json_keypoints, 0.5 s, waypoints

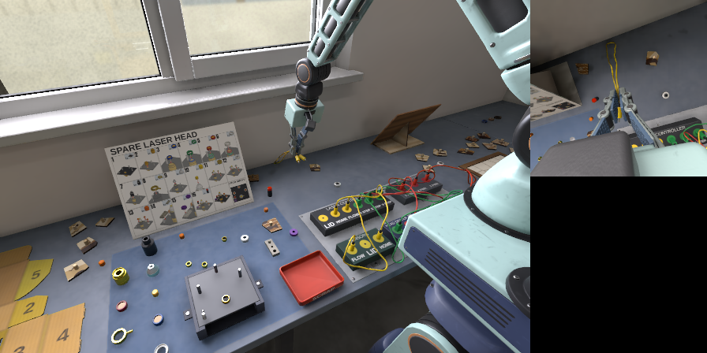R 575 106 160, 29 -1 -96, -5 -100 0, 6. Base. Camera -100 497 587, 76 -31 -57, -40 -91 -4
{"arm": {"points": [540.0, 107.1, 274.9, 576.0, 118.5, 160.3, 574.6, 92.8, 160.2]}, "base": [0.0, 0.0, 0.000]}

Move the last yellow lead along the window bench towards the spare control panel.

{"arm": {"points": [488.4, 111.5, 168.5, 525.4, 123.3, 54.2, 524.0, 96.4, 54.1]}, "base": [-0.1, 0.1, 0.000]}
